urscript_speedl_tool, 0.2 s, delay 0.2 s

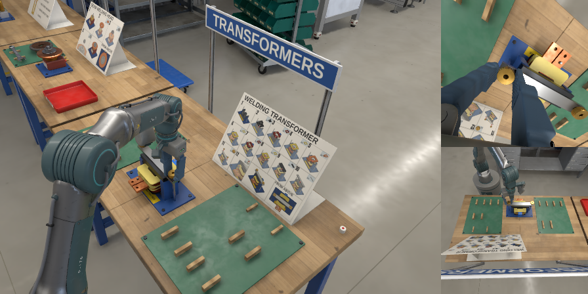R -135 797 836, -1 100 -1, -80 0 61, 31. Base. Camera 929, 3 63 77, 100 -4 0

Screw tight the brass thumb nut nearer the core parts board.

speedl(in_tool([-0.032, -0.009, 0.000, 0.02, 0.01, 2.19]), a=5)
rq_move(195)
set_base([0.000, 0.000, 0.00])
